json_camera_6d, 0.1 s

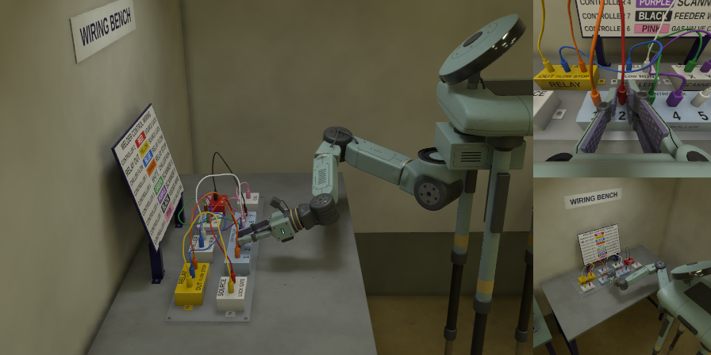R -65 173 1721, -92 34 18, 4 -37 93, 14. Base. Camera 877, -3 -93 -37
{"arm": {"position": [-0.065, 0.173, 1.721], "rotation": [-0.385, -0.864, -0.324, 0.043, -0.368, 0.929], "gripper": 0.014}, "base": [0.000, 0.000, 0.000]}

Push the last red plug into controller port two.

{"arm": {"position": [-0.065, 0.179, 1.724], "rotation": [-0.386, -0.864, -0.325, 0.044, -0.369, 0.929], "gripper": 0.000}, "base": [0.000, 0.000, 0.000]}
